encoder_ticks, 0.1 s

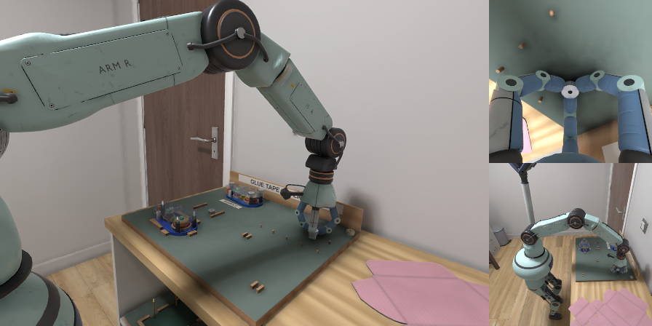R joints 12 56 67 2 52 -33, 613 -129 22, 0 1 -100, 94 35 0, 16, tips 0 -17 132, 14 8 132, -14 8 132. Torso joints 303. Base. Camera 15 -418 357, 72 66 -23, 68 -73 4
2182,2683,2805,2071,2643,1667,16,0,-17,132,14,8,132,-14,8,132,303,0,0,2048

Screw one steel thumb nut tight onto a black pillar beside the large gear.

2183,2654,2808,2070,2669,1611,2,0,-12,130,8,4,128,-8,4,128,303,0,0,2048
